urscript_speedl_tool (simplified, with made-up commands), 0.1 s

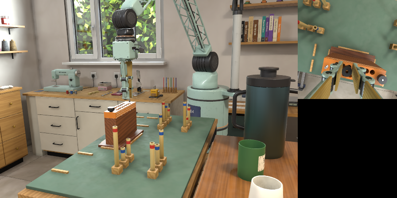R -107 222 1203, 0 100 -1, -27 -1 -96, 28. Base. Camera 453, -1 20 98, 100 3 0

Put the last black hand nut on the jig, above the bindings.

speedl(in_tool([0.008, -0.134, -0.027, -0.02, -0.02, -1.45]), a=5)
rq_move(229)
set_base([0.000, 0.000, 0.00])
